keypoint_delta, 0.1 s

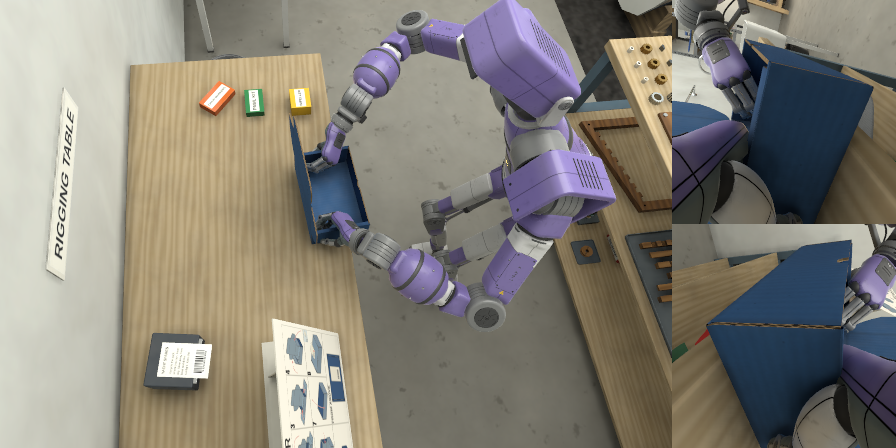R -1 1221 710, -76 64 -8, 13 4 -99, 4, tips 14 36 123, 21 55 124, 5 55 125, -12 56 121. L 43 1217 484, -66 75 -5, 14 5 -99, 12, tips 16 -34 123, 21 -62 124, 4 -60 124, -13 -58 122. Base. Camera 2108, 6 92 39, 100 -6 0

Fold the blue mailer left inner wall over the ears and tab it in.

R500510503497495493496495502t504528487i499486494m500489495r500498499 L499503482495499546502496523t502475489i500514495m500508497r501503499 B500500500
